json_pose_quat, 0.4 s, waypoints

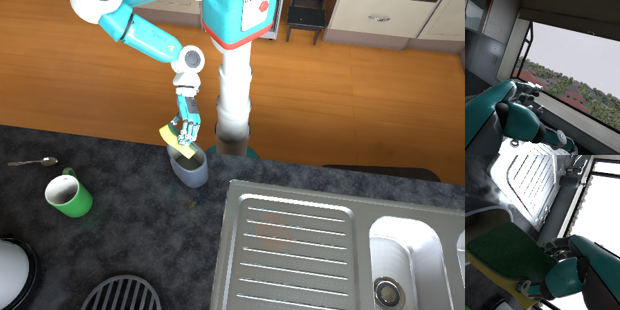R 235 -348 190, 1 -70 -71, 99 8 -7, 41, tips 11 4 83, 14 55 83, 2 55 82, -9 53 81, -18 52 72. L 323 105 493, 20 -97 -11, -96 -17 -23, 63, tips 10 8 81, 14 -69 82, 3 -70 83, -8 -70 80, -19 -69 68. Camera 613 -501 797, -38 31 -87, 60 80 2
{"right": {"position": [0.235, -0.348, 0.190], "rotation": [0.258, 0.617, 0.689, -0.280], "gripper": 0.041, "thumb": [0.011, 0.004, 0.083], "index": [0.014, 0.055, 0.083], "middle": [0.002, 0.055, 0.082], "ring": [-0.009, 0.053, 0.081], "little": [-0.018, 0.052, 0.072]}, "left": {"position": [0.323, 0.105, 0.493], "rotation": [0.360, 0.516, -0.535, 0.564], "gripper": 0.063, "thumb": [0.010, 0.008, 0.081], "index": [0.014, -0.069, 0.082], "middle": [0.003, -0.070, 0.083], "ring": [-0.008, -0.070, 0.080], "little": [-0.019, -0.069, 0.068]}}

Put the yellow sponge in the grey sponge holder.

{"right": {"position": [0.236, -0.345, 0.154], "rotation": [0.259, 0.618, 0.692, -0.268], "gripper": 0.026, "thumb": [0.010, 0.013, 0.082], "index": [0.014, 0.050, 0.083], "middle": [0.002, 0.054, 0.082], "ring": [-0.009, 0.050, 0.081], "little": [-0.018, 0.053, 0.072]}, "left": {"position": [0.322, 0.106, 0.493]}}
